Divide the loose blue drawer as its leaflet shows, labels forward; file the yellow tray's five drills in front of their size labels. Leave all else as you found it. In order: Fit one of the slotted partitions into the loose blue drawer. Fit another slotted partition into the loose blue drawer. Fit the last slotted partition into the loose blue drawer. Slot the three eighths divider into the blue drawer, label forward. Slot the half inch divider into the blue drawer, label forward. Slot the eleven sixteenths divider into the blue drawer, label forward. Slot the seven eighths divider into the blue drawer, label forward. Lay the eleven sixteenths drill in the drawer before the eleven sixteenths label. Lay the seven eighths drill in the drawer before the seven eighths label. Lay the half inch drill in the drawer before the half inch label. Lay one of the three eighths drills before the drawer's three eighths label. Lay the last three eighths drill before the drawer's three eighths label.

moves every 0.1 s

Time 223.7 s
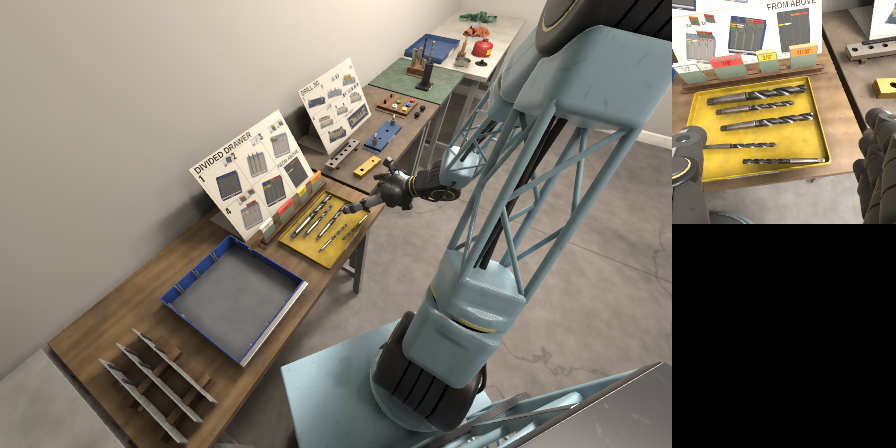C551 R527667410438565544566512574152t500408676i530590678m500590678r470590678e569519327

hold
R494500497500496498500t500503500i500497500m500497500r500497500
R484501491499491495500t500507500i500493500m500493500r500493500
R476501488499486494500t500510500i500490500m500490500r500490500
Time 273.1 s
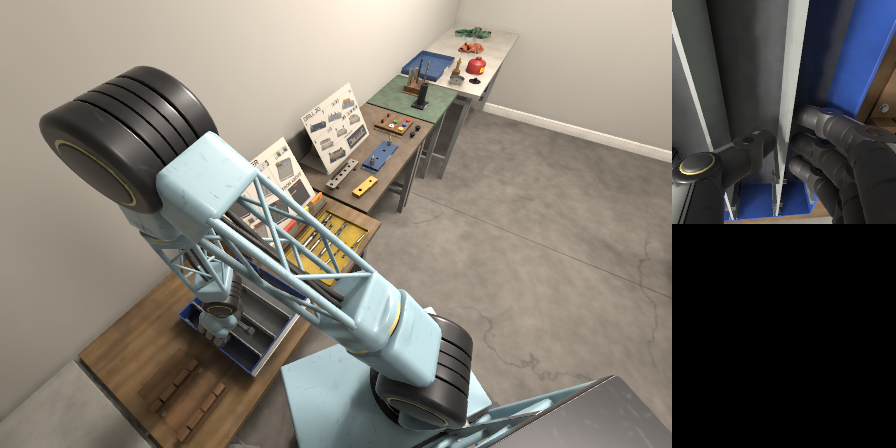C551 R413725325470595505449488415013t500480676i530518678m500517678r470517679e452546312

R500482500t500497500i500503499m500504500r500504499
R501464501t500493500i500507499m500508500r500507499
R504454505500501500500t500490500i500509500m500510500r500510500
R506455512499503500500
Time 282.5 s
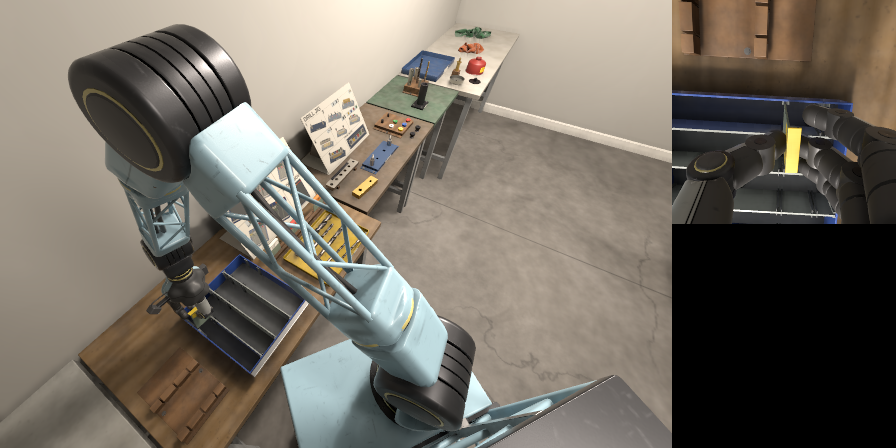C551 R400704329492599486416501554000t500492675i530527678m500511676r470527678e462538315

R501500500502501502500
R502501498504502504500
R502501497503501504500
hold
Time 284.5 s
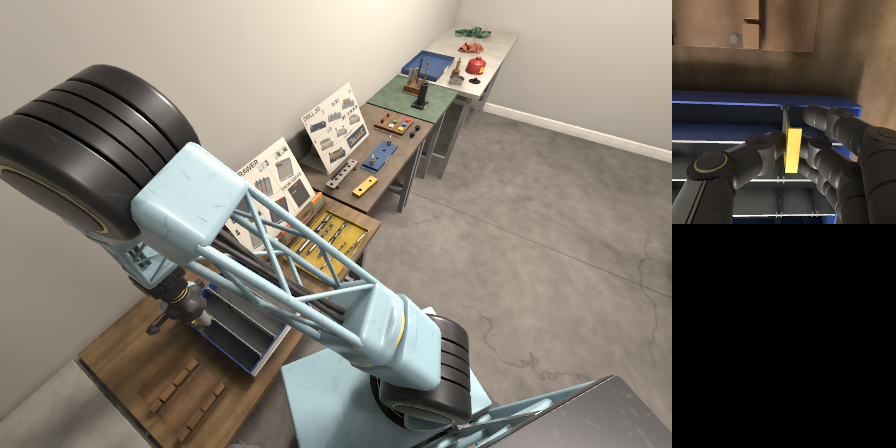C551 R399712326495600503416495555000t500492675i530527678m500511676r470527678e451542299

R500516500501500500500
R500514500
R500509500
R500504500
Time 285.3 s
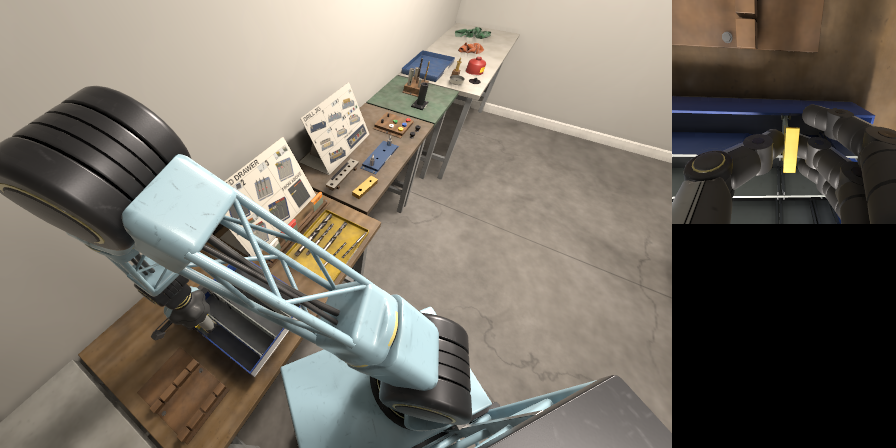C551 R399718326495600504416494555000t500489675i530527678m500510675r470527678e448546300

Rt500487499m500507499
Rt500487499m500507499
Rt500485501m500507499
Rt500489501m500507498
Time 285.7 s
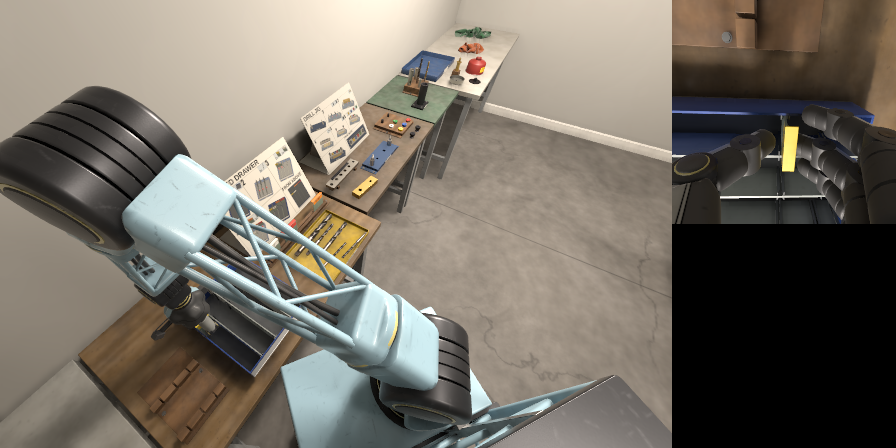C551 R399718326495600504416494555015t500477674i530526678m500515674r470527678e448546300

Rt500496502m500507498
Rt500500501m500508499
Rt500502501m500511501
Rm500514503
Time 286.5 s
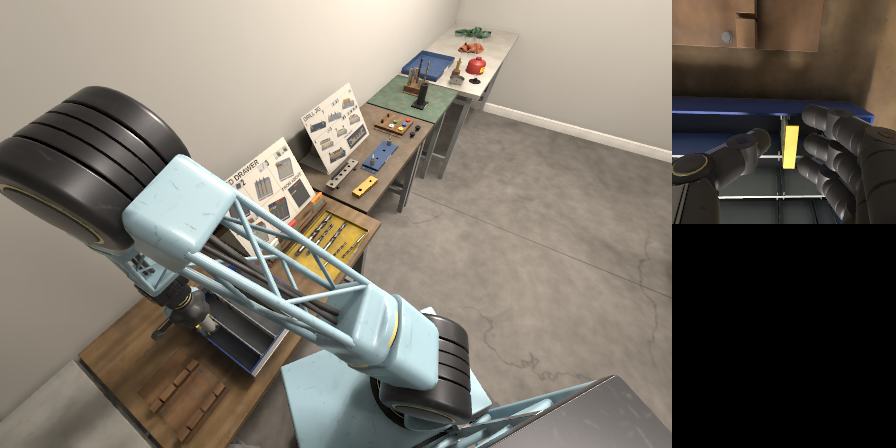C551 R399718326495600504417494555033t500474676i530526678m500530675r470527678e448546300

Rm500498500
hold
Ri500501500m500501500
R499498501
R498492502m500501500
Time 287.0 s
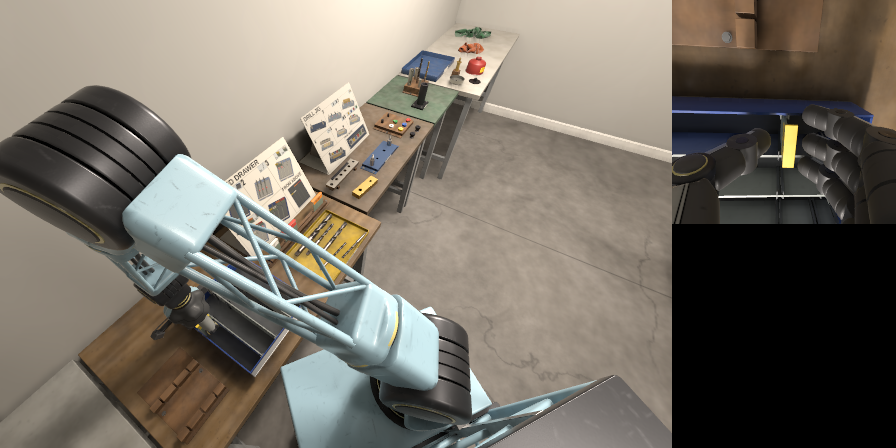C551 R399717326495600504416494555032t500474676i530527678m500529675r470527678e448546300

R498482504t500497500m500501501
R502469507501500501500m500501502
R508466514503500505500t500497500
R516479525505500510500t500498500
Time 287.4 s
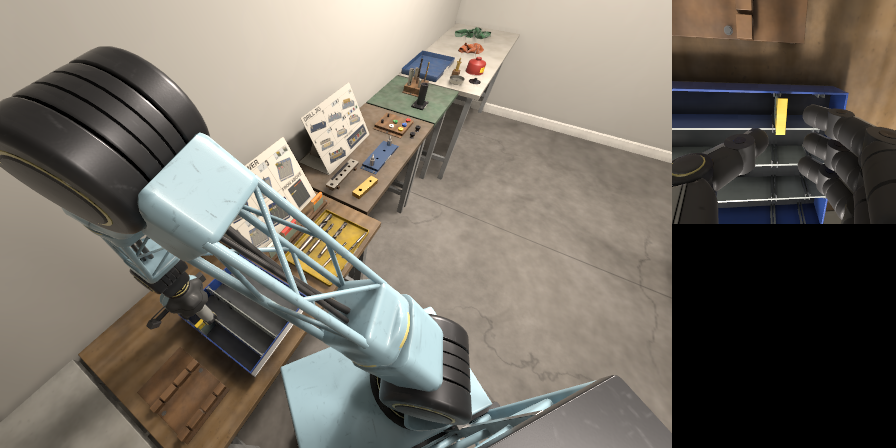C551 R400705331490599507417488554036t500471676i530527678m500531677r470527678e456538299

R521493532507500513500m500499501
R521499533508500513500m500498501
R520500530508500512500m500497501
R522500532507500511500
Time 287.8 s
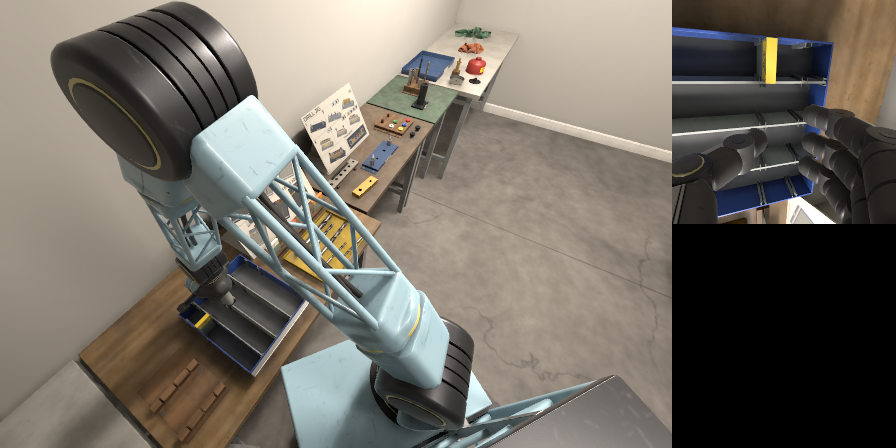C551 R408705344474595517421469552035t500471676i530527678m500529678r470527678e466533310

R524501538507500510500e520500536
R525501541506500507500e518501532
R526500542504500502500e516501528
R526500544501501497500e519501527
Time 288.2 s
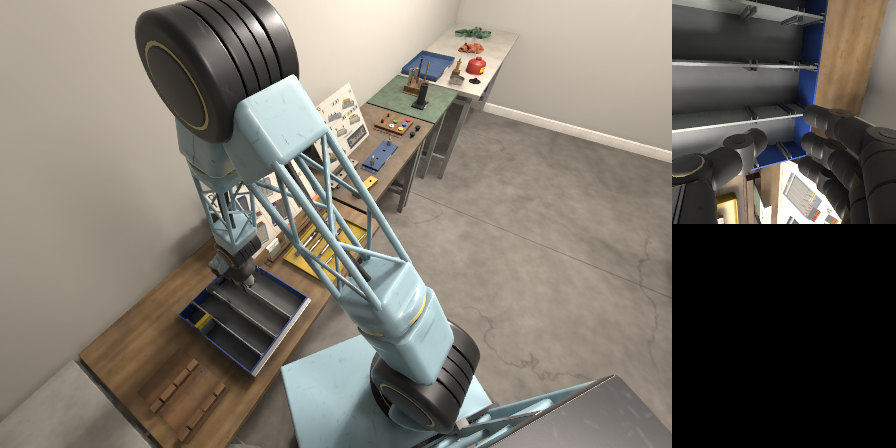C551 R420705364465590525424457549034t500471676i530527678m500528678r470527678e474533324

R526500546497501493500
R525499546494500490500
R525498546492500488500
R525499546490500488500
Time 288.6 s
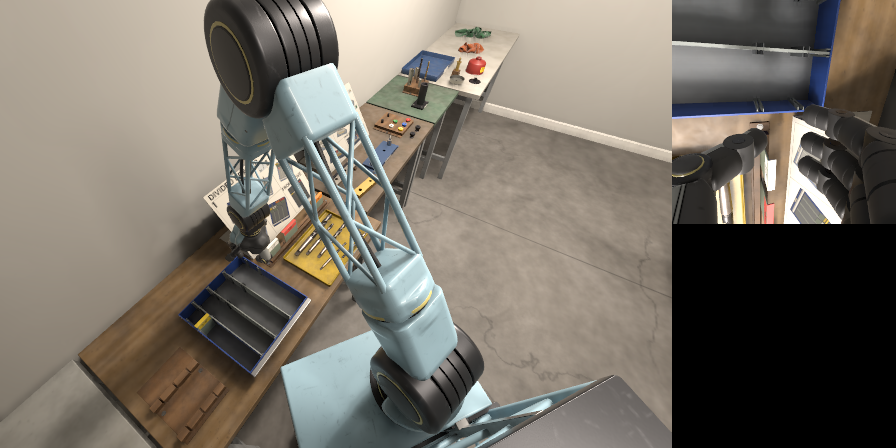C551 R431705383480597516419475552034t500471676i530527678m500528678r470527678e484534337

R525501546490500488500
R523505542491500489500
R517509533492500490500
R511508520495500493500
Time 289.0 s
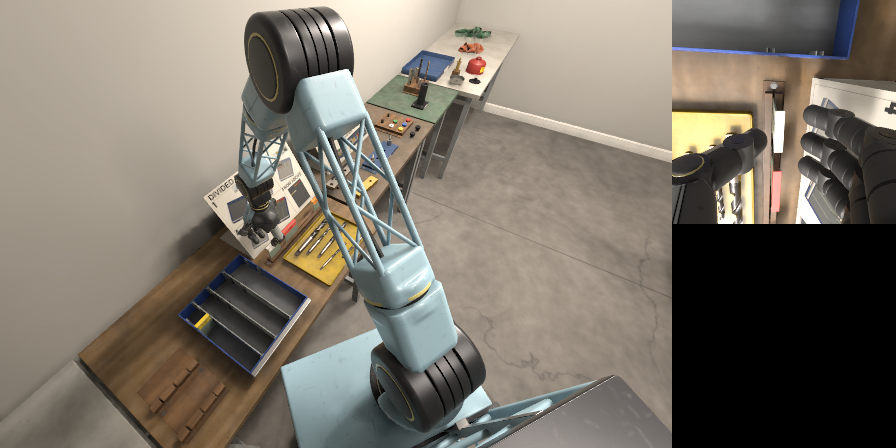C551 R440707398494600504416493554034t500471676i530527678m500528678r470527678e490542351

R505504509
hold
hold
hold
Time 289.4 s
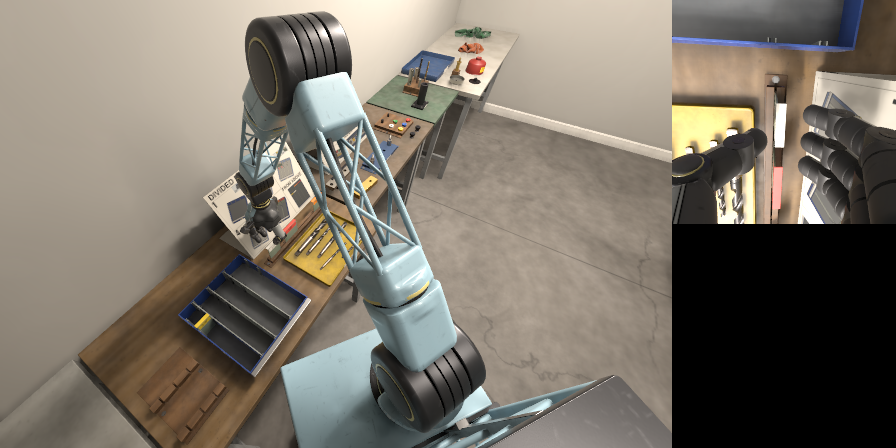C551 R441708401497600502416496554034t500471676i530527678m500528678r470527678e489544353

hold
R500499499
hold
R499500499
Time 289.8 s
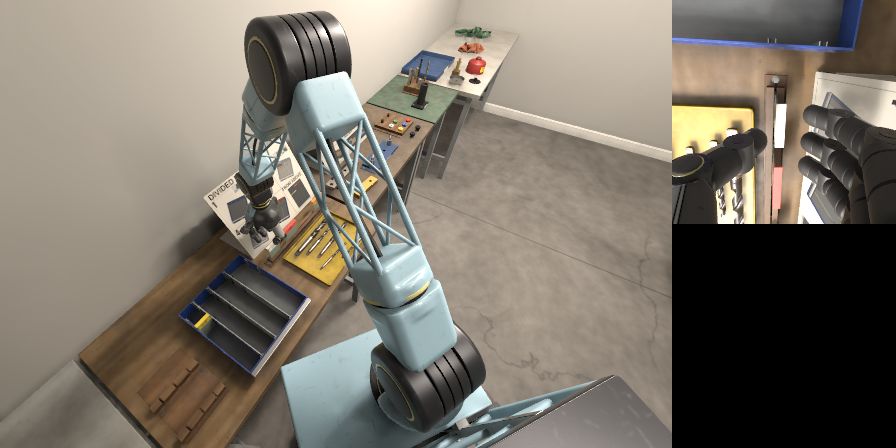C551 R441708400496600502416496554034t500471676i530527678m500528678r470527678e489543352

hold
hold
R501501500
R502508499499501500500
R503516498499501499500
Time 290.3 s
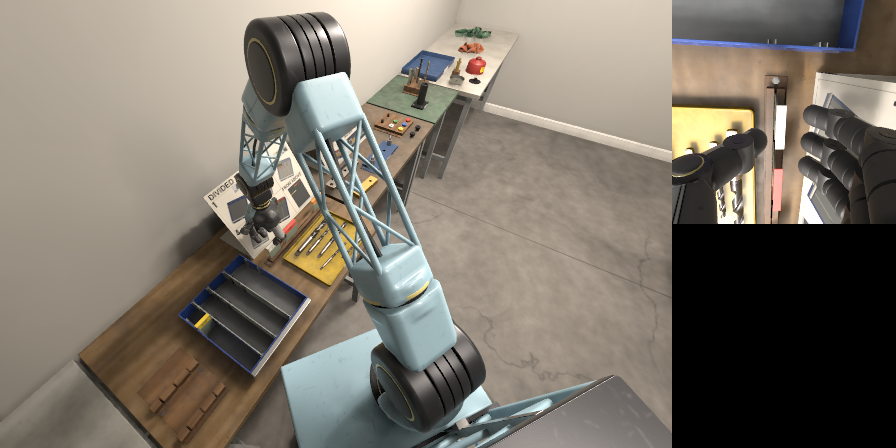C551 R441709400497600502416496555034t500471676i530527678m500528678r470527678e489544353

R502519498
R501518498
R503517498
R504515498
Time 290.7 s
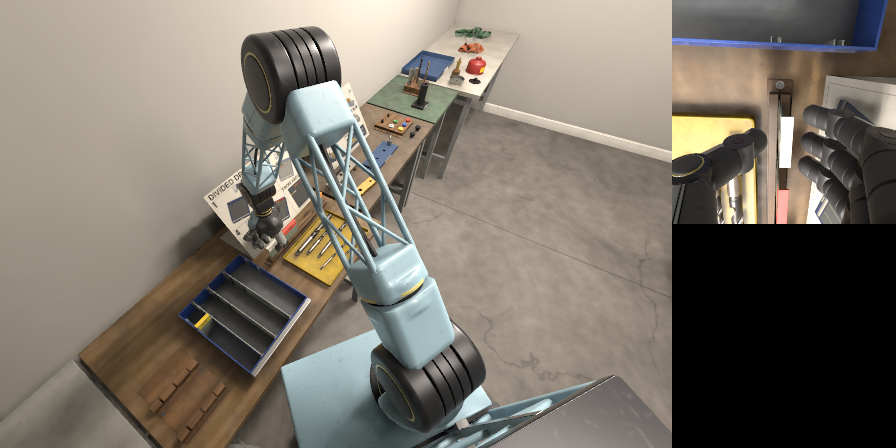C551 R442717399498600501416497555034t500471676i530527678m500528678r470527678e486549356

R502509498
hold
hold
hold
Rt500516499m500488498
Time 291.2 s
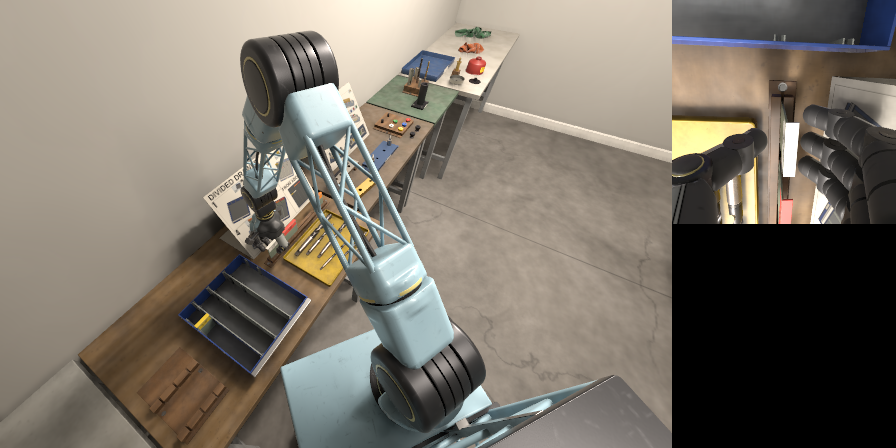C551 R443720399497600502416497555034t500471676i530527678m500528678r470527678e485550357

Rm500487497
Rt500516499m500487497
Rt500512499m500488497
Rm500489497
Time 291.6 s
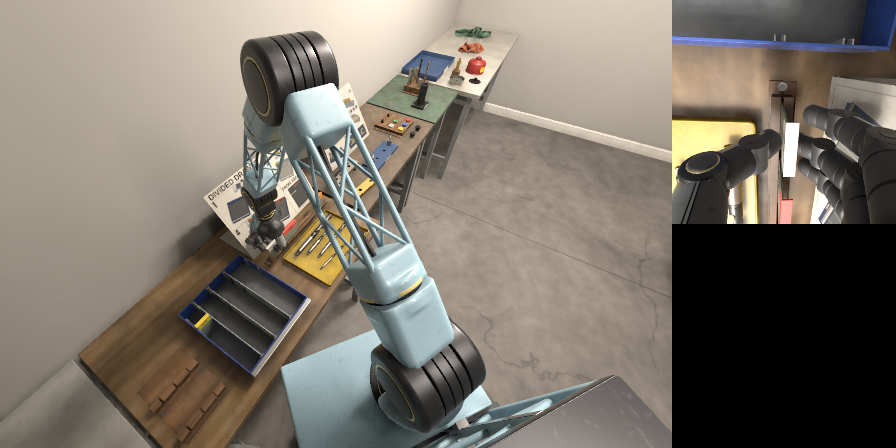C551 R443720399497600502416497555006t500486675i530527678m500515676r470527678e485550357

Rm500489497
Rt500506498m500488496
Rt500508496m500488495
Rt500511494m500486494
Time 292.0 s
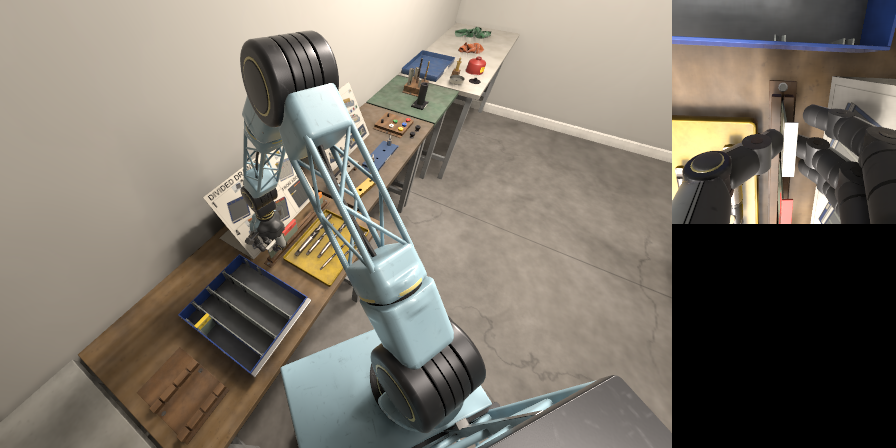C551 R443719399497600502416497555000t500488675i530527678m500509675r470527678e485550357

Rt500513494m500486493
Rt500514493
Rt500515493
R500497500
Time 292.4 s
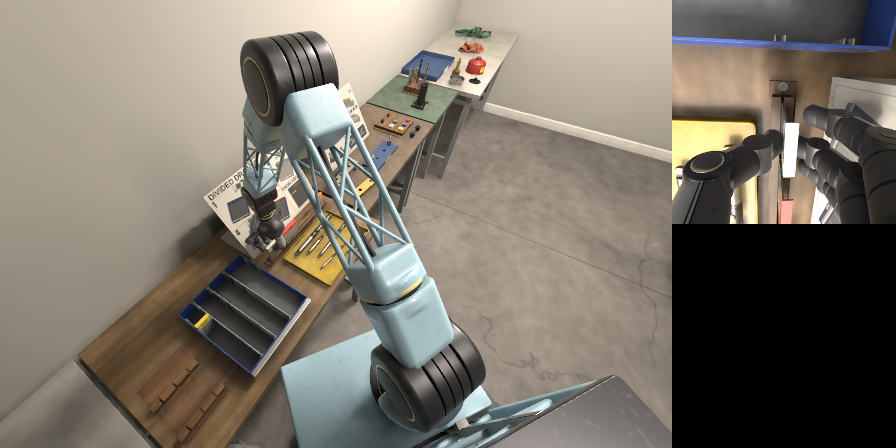C551 R443720399498600501416497555000t500490675i530527678m500509675r470527678e485551357

R500486500501500501500
R500473500502500502500
R501458499504500505500
R499452495507500508500
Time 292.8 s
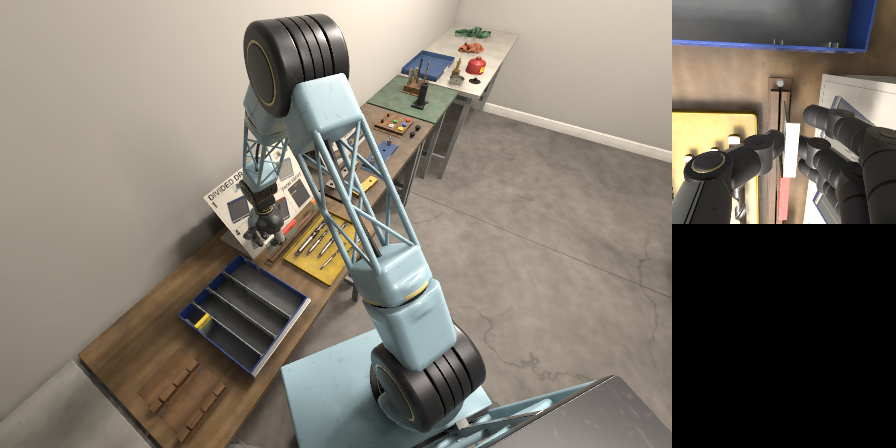C551 R443709399494600505417492555000t500490674i530527678m500510675r470527678e490542351

R492458482509500510500
R483470469510500510500
R479485463509500509500
R479496464507500507500
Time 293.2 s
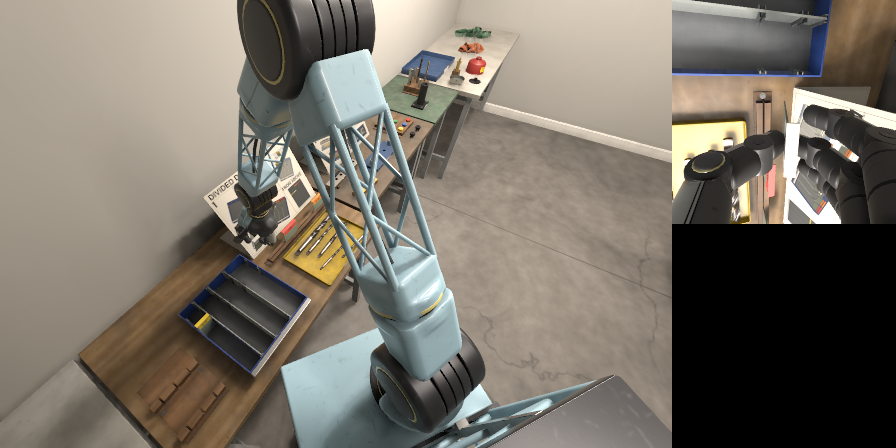C551 R436695388479596519419472552000t500491674i530527678m500510675r470527678e493529336

R479500463505500506500
R475501458503500505500
R473500455500500504500
R473500455496499501500
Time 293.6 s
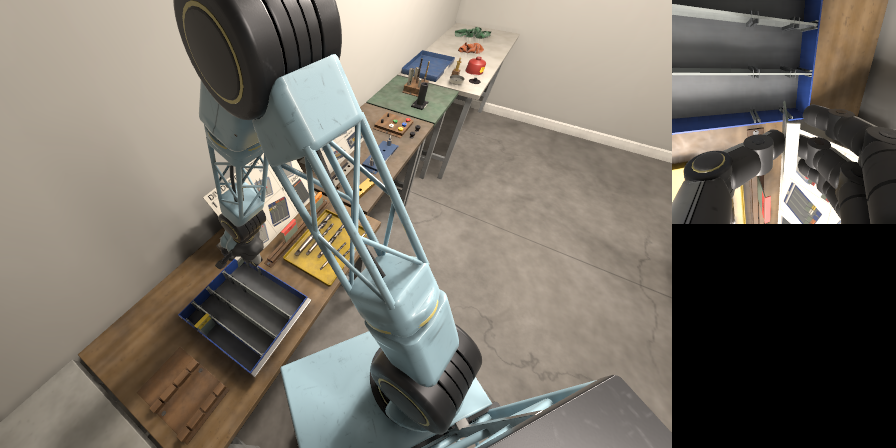C551 R426695370472593523422464551000t500491674i530527678m500510675r470527678e484527323

R474500457492499497500
R474499460488499493500
R474499463486499491500
R476501465484498489500
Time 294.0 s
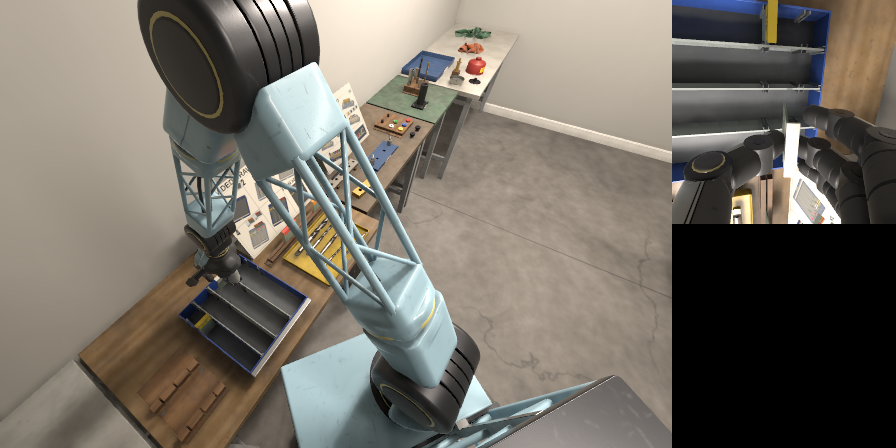C551 R416695354478597511419476554000t500491674i530527678m500510675r470527678e479528319

R479504469484498490500
R485511479486499491500
R492513490490499494500
R497508497495500497500
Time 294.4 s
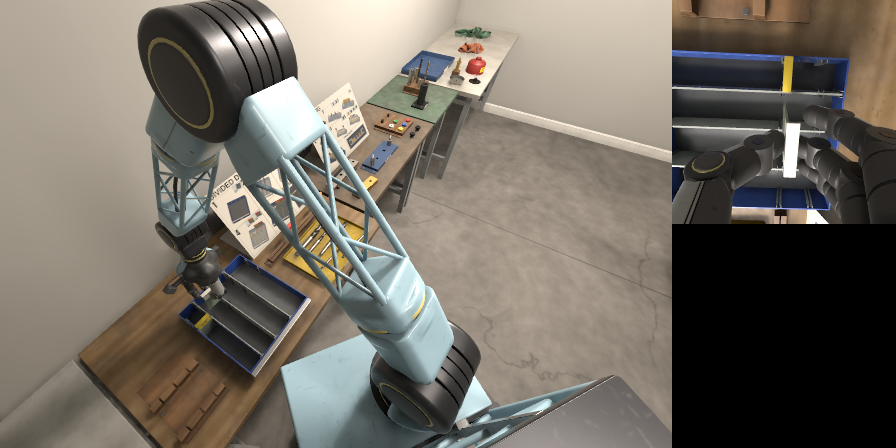C551 R408699341493599489416500555000t500491674i530527678m500510675r470527678e473535326

R500502500498500499500
R501500500
hold
hold
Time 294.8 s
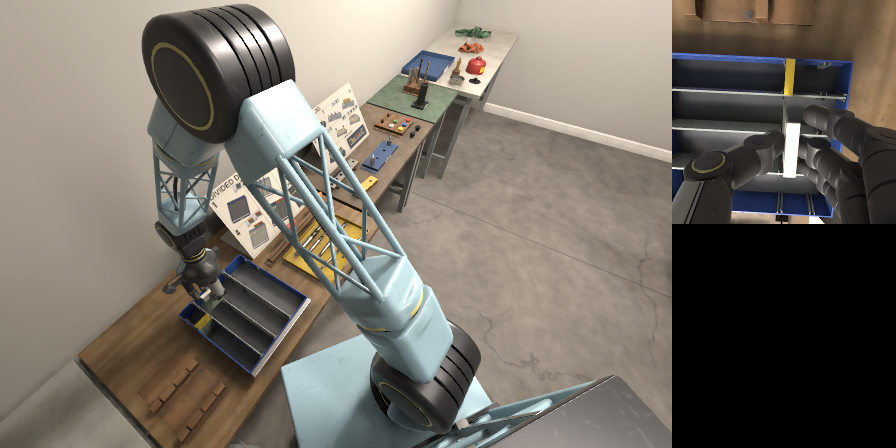C551 R408700341494599487416502555000t500491674i530527678m500510675r470527678e473536327

R502500498502500503500
R503503497504501506500
R503508497
R501512499
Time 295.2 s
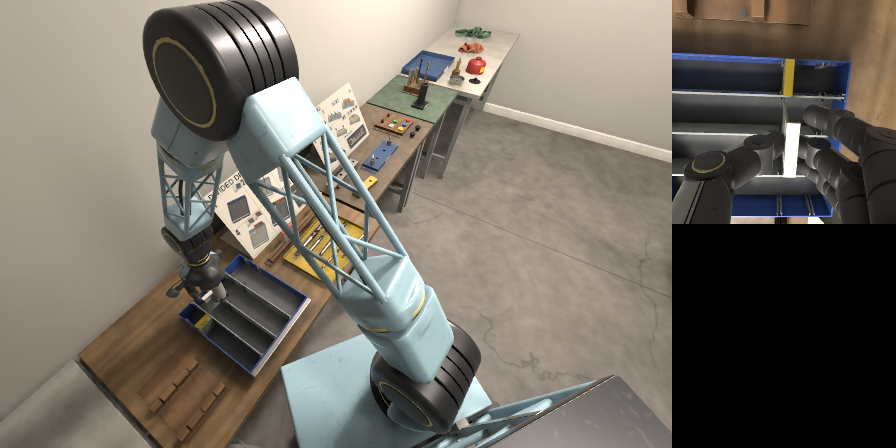C551 R408702340489599491417496555000t500491674i530527678m500510675r470527678e473535327

R499509501
R500503500
hold
hold
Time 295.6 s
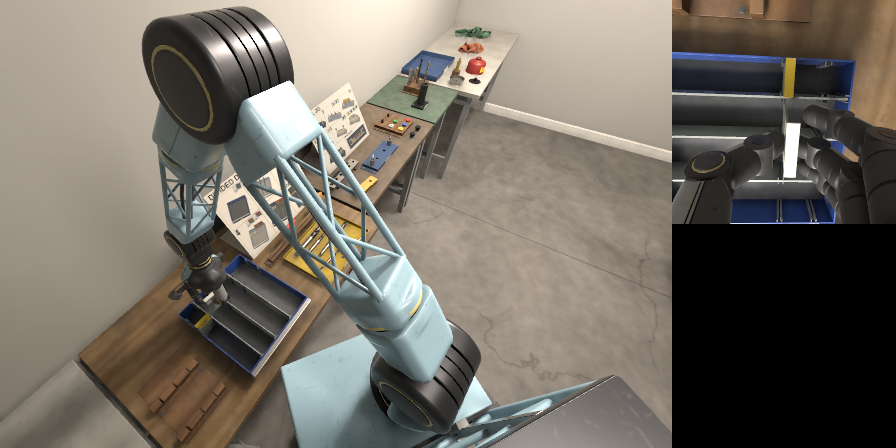C551 R408704340489599491417496555000t500491674i530527678m500510675r470527678e472537328

R499501500500499500500
R499503499
R499506499
R500507500
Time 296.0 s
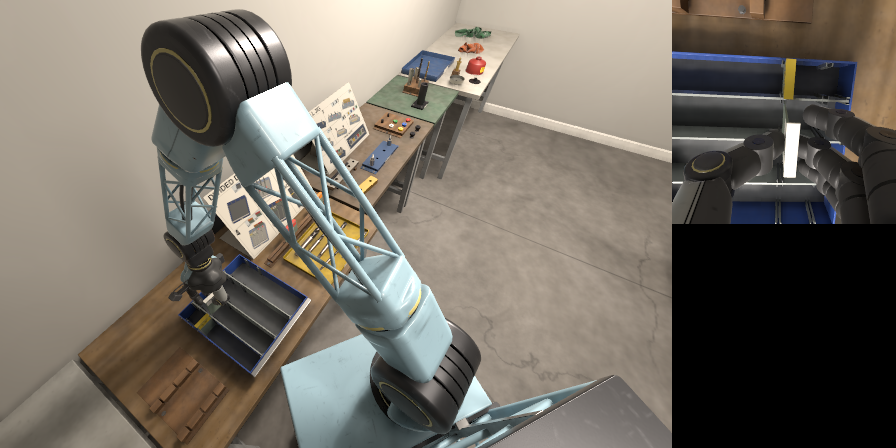C551 R408706340489599491416496555000t500491674i530527678m500510675r470527678e471538328

R501505502
R503502503501500500500
R501503500504500498500e490500487
R498505496508500495500e480501474
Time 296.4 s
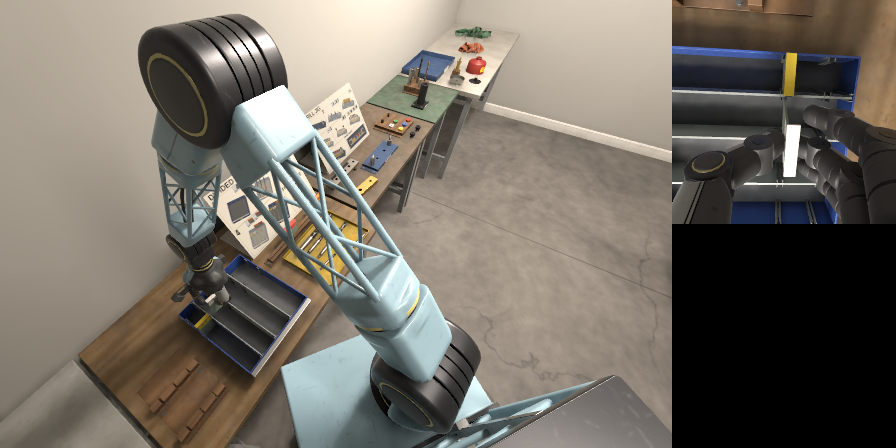C551 R408708340490599493416495554000t500491674i530527678m500510675r470527678e469539327

R496507494508500495500e476503470
R497508495507500496500e478505471
R498510497
R498513497502500499500
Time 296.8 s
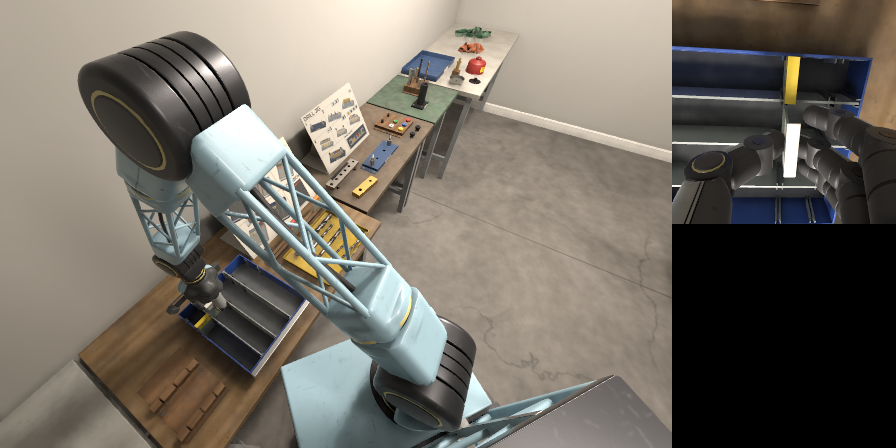C551 R407711339496600502416495554000t500491674i530527678m500510675r470527678e460541318

R499516499
R500516499
R500511500
R500505500
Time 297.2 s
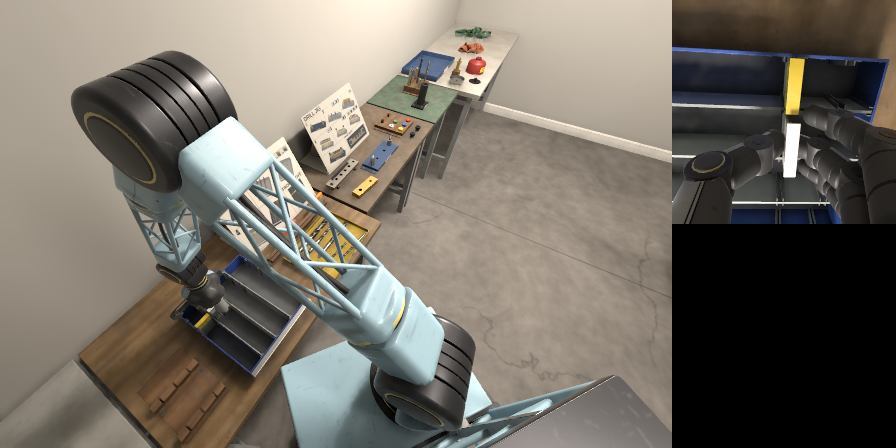C551 R407717338497600503416496554000t500491674i530527678m500510675r470527678e456545318

R500501500
Rt500502499m500487495
Rm500486494
Rt500504498m500486493
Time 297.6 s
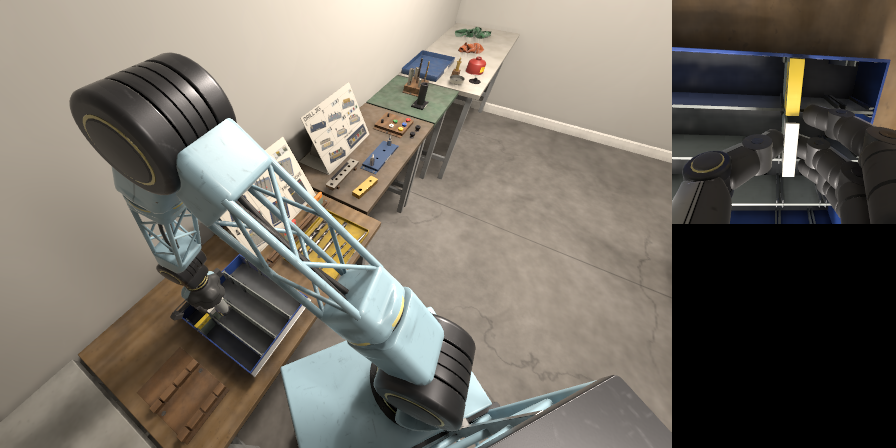C551 R407718338496600503416495554000t500488675i530527678m500509675r470527678e456545317

Rt500490499m500505499
Rt500491497m500507499
Rt500492496m500507499
Rt500488500m500507499
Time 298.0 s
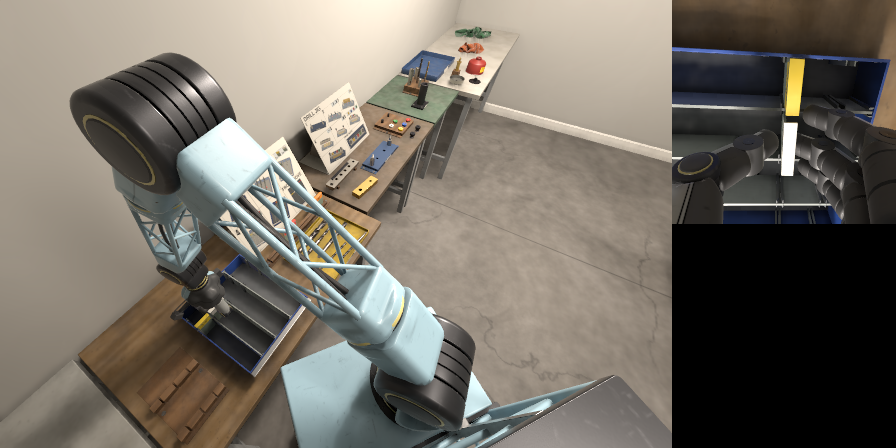C551 R407718338496600503416495554010t500481673i530527678m500514674r470527678e456545317

Rt500493502m500508499
Rm500510501
Rt500499502m500513503
Rt500501501m500513503
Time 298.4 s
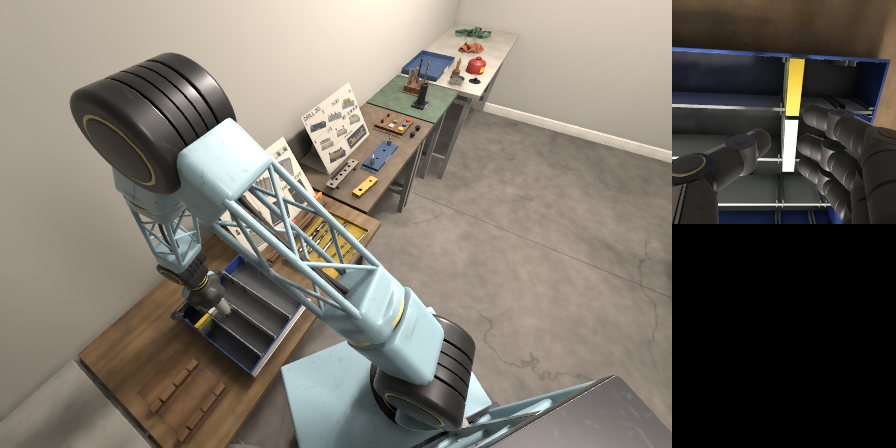C551 R407718338496600503416495554028t500474674i530527678m500525675r470527678e456545317

Rm500506502
Rm500500501
hold
Rm500498500
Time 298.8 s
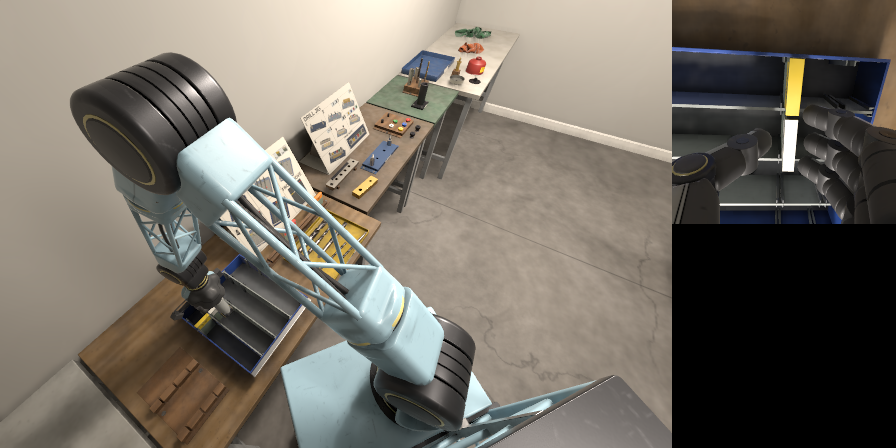C551 R407718338496600503416495554032t500475675i530527678m500530677r470527678e456545317

hold
Rt500498501i500499500m500501501r500498500
Ri500497500m500498501r500497500
Rt500499501
Rm500497501
R500499500m500496500
R498493502m500496500
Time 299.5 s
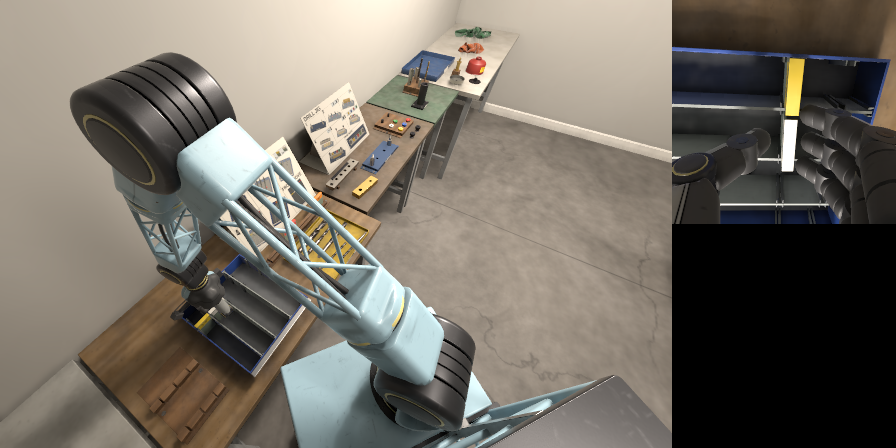C551 R407718338496600503416495554031t500474676i530524678m500528678r470525678e456545317

R497484504
R502471509501500501500
R510464516503500503500
R519475529506500506500
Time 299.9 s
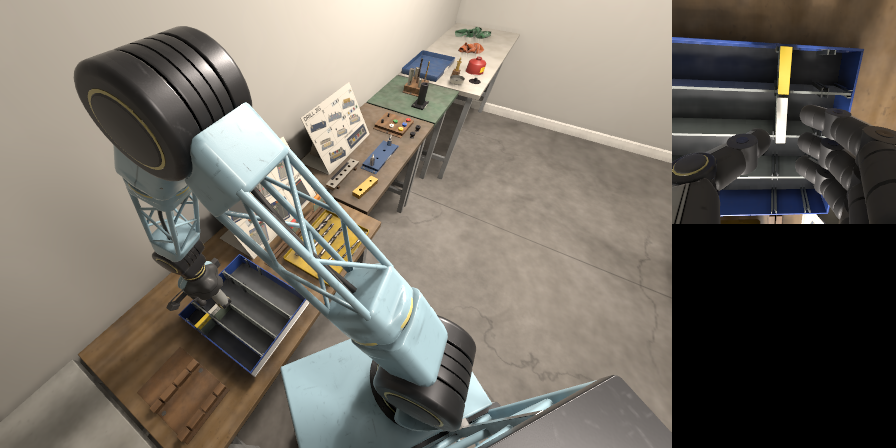C551 R408707343494600505416492554027t500474676i530524678m500525678r470524678e464537316

R526492540508500508500
R529501545508500509500
R529501545509500509500
R530500545509500509500
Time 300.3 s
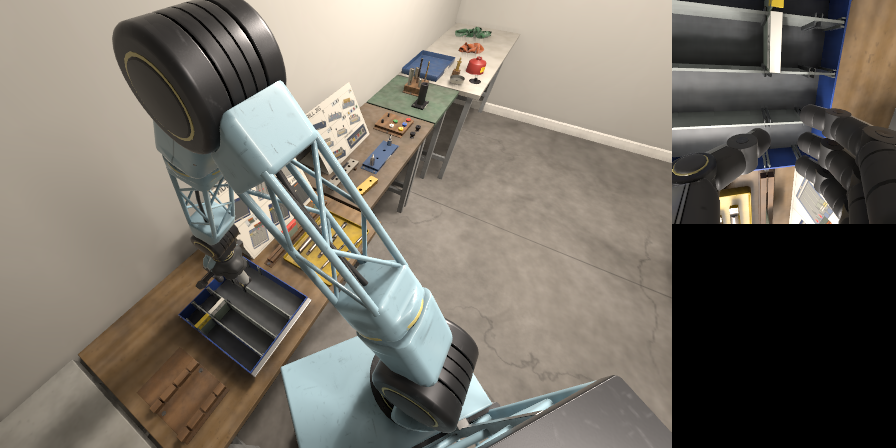C551 R419705361481597517418475552027t500474676i530524678m500524678r470524678e471533321

R529501545509500509500
R529501546509500508500
R529501545509500507500
R528500545507500504500
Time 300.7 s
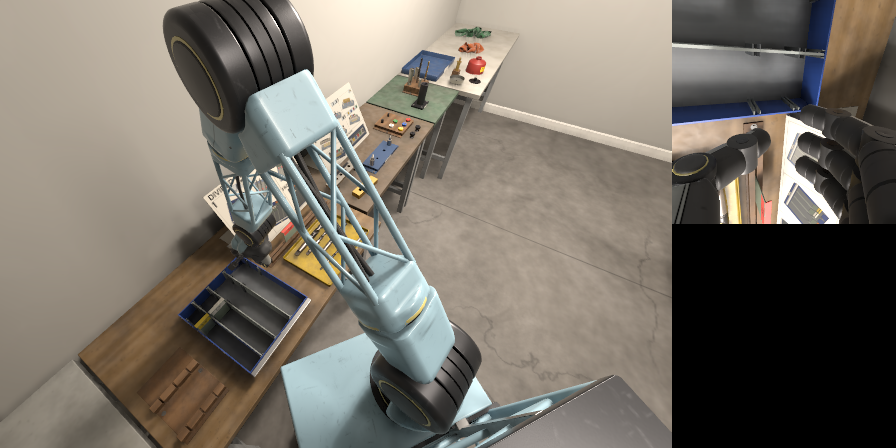C551 R432705382470591530422458547027t500474676i530524678m500524678r470524678e478534331

R528500546504501500500
R528500547503501497500
R527500546502501497500
R527499546501501496500
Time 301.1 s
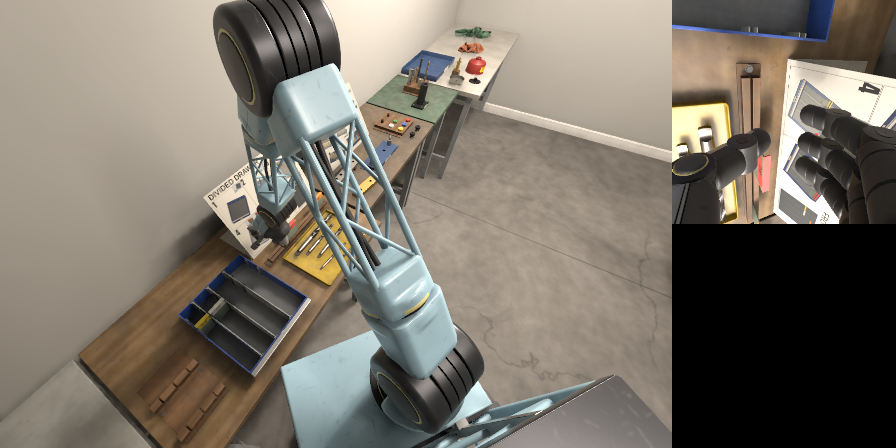C551 R444705402472590534422458546027t500474676i530524678m500524678r470524678e487536342

R528499545499501496500
R522499537497501497500
R517499530496500497500
R514499526496500497500
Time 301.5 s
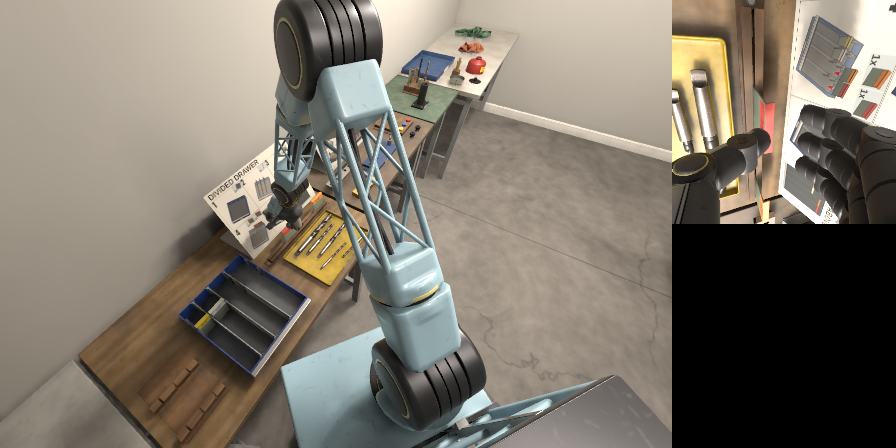C551 R453705419477592531420464548027t500474676i530524678m500524678r470524678e501539354

R515499526495500497500
R520499533494500496500e532512525
R523499540493500495500e530516526
R524500543491500495500e530521528
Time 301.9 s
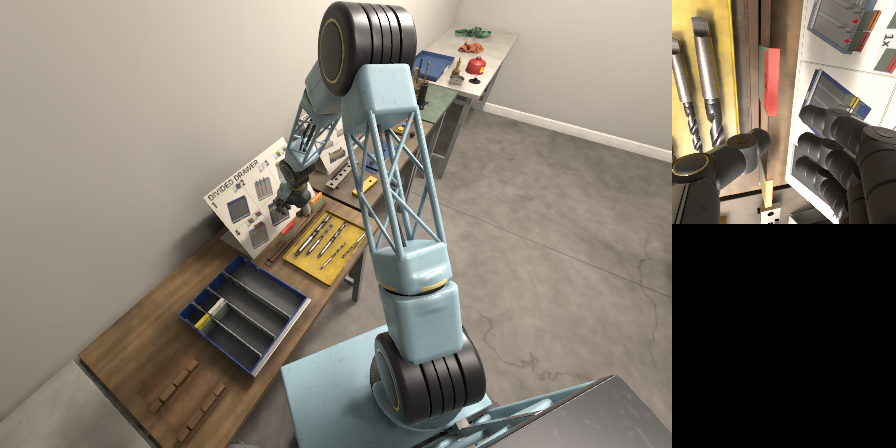C551 R462705433484596522418474551027t500474676i530524678m500524678r470524678e515544365

R526500546491500495500e528525528
R527500547491500495500
R527502546491500494500
R523506541492500494500
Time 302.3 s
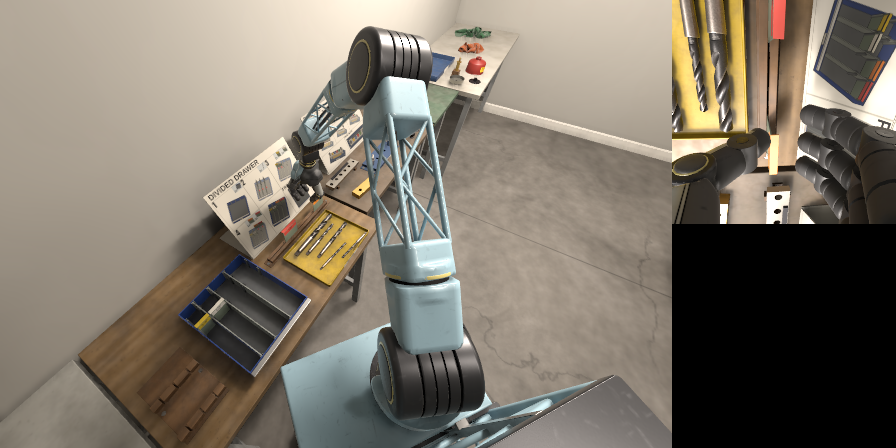C551 R472705450491599510416487553027t500474676i530524678m500524678r470524678e525557377

R518510532494500496500
R511507518497500498500
hold
hold
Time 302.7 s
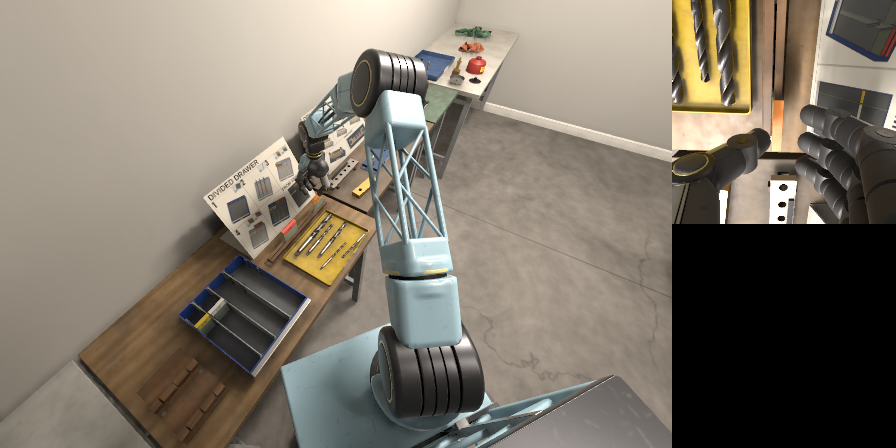C551 R479708462496600502416495554027t500474676i530524678m500524678r470524678e526566382

R499501499
hold
R500500500
R500503499500501499500
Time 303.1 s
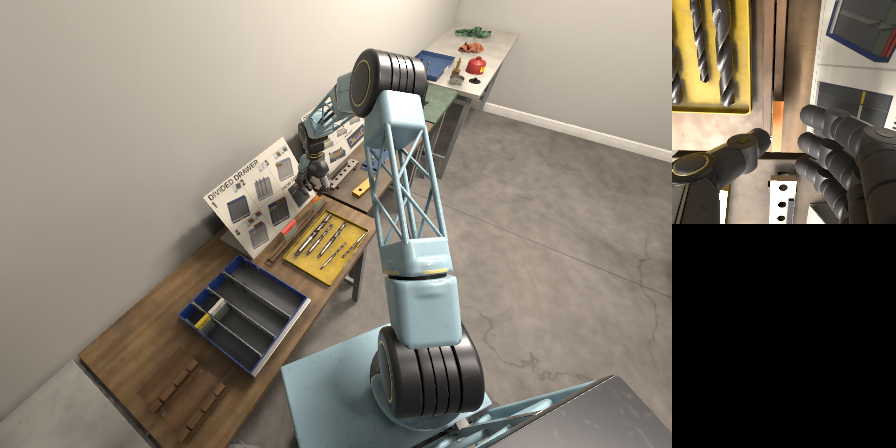C551 R479708462496600502416495554027t500474676i530524678m500524678r470524678e526565382

R502511498
R503518498
R503520499
R502518499
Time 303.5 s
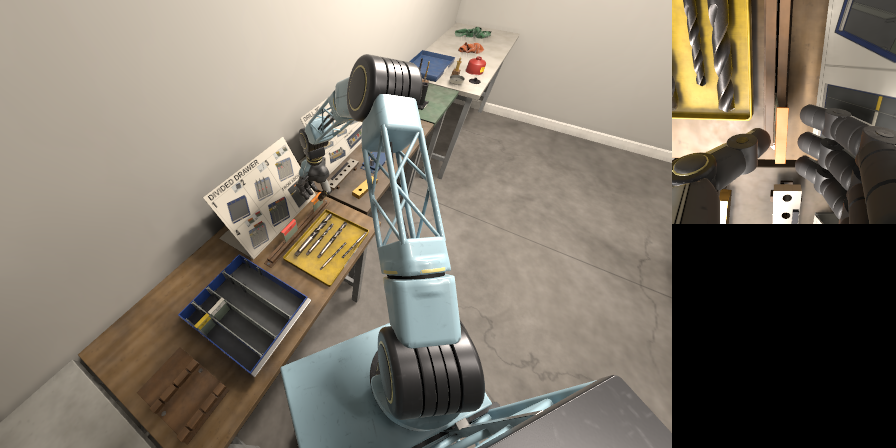C551 R480714461497600502416496554027t500474676i530524678m500524678r470524678e525569384

R503516498
R504512497
R502506499
R500501500
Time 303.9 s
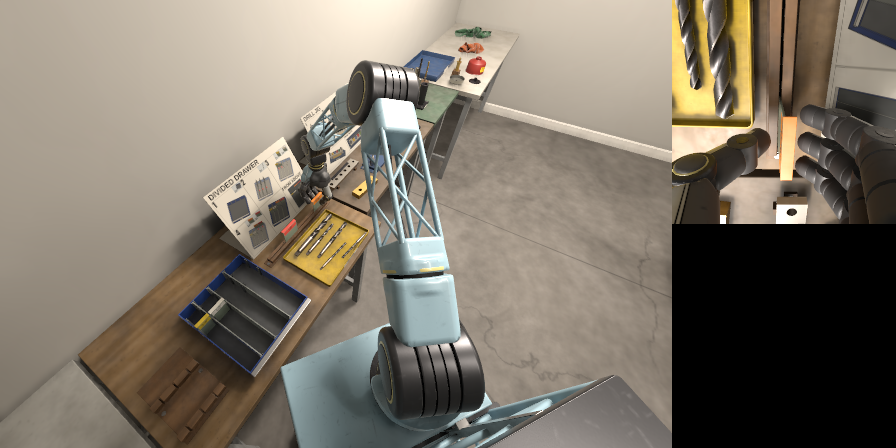C551 R481720460497600502416496554027t500474676i530524678m500524678r470524678e525571386

hold
hold
Rt500504500i500498500m500498500r500497500
Rt500505500i500496500m500496500r500495500
Rt500505500r500495500
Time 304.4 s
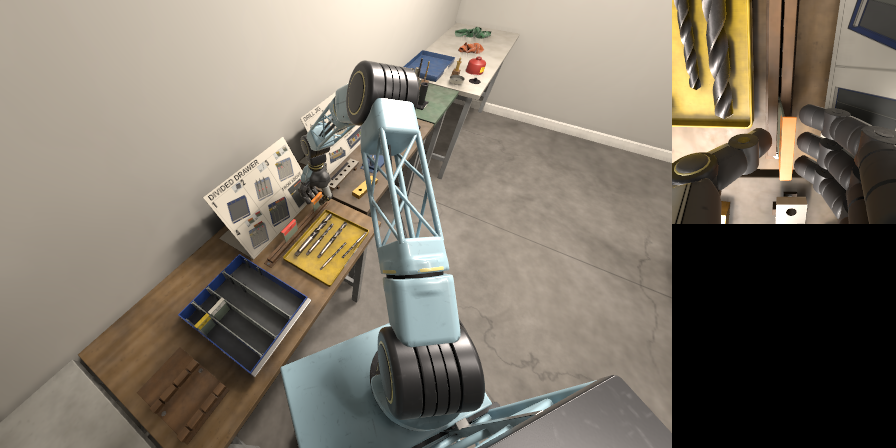C551 R481720460497600502416496554025t500475676i530523678m500524678r470523678e525571386

Rt500505500i500496500m500496500r500495500
Rt500505500i500496500m500496500r500495500
Rt500505500i500496500m500496500r500495500
Rt500505500i500496500m500496500r500495500
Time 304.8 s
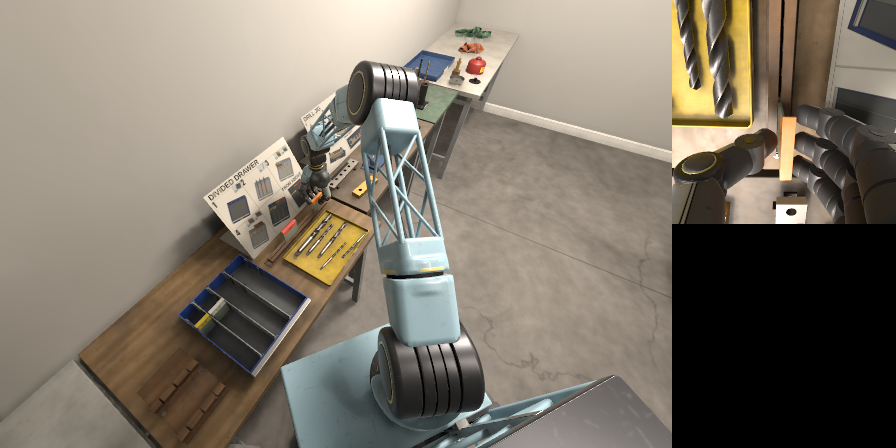C551 R481720460497600502416496554013t500482676i530518678m500518678r470516678e525571386

Rt500505500i500496500m500496500r500495500
Rt500505500i500496500m500496500r500495500
Rt500505500i500496500m500496500r500495500
Rt500501500i500496501m500496501r500495500
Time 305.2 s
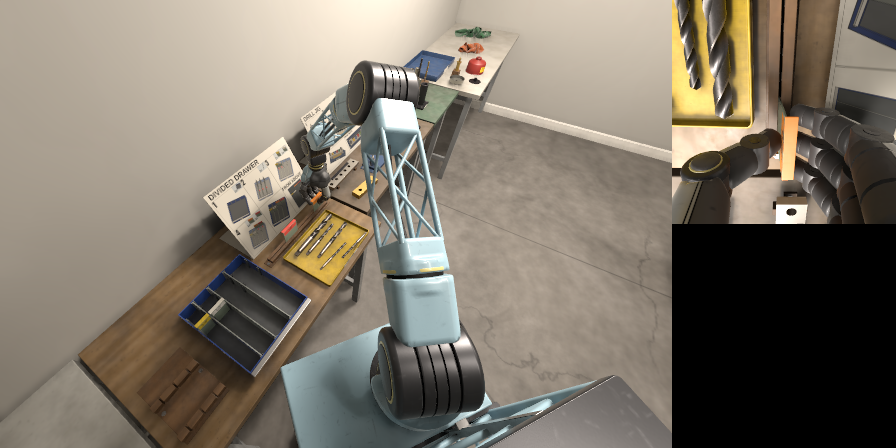C551 R481720460497600502416496554005t500486676i530514678m500514678r470511678e525571386

Ri500496501m500496501r500496500
Rt500499499i500495500m500495500r500499499
Rt500505498i500498499m500498499r500497499
R500494500t500516493i500494497m500494497r500492497
